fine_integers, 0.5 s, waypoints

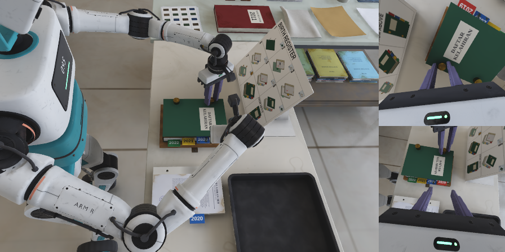R 569 -113 961, 7 49 -87, 99 -14 0, 60. L 592 125 872, 0 0 -100, -90 -44 0, 33. Base. Camera 346 -534 1656, 14 56 -81, 98 -18 5
56892,-11273,96065,-20722,-17995,-5536,6027,59240,12484,87171,-26585,16662,-35,3294,0,0,0

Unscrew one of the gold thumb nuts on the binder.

56896,-11272,96067,-20723,-17995,-5536,6027,59256,12486,87134,-14183,27967,35,3294,0,-2,-2
